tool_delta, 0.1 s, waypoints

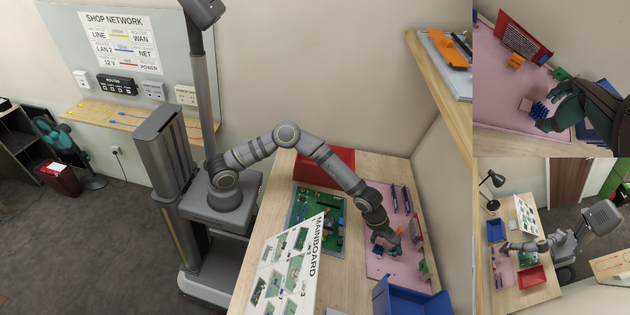R 471 796 379, 0 100 0, 77 0 -63, 42, tips 13 12 104, 20 67 105, 5 67 105. Base. Camera 839, -2 69 72, 100 3 0

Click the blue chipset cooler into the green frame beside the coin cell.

R501500510500500500501t500500500i500501500m500499500
